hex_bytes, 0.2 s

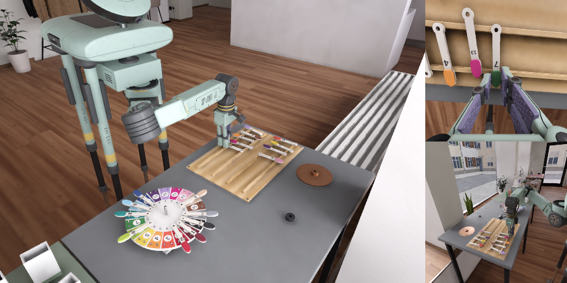R 47 662 1000, 0 100 0, -58 0 -81, 17. Base. Camera 690, 0 55 83, 100 1 0

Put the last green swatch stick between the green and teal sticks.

8008037DE800800800E4B800800800
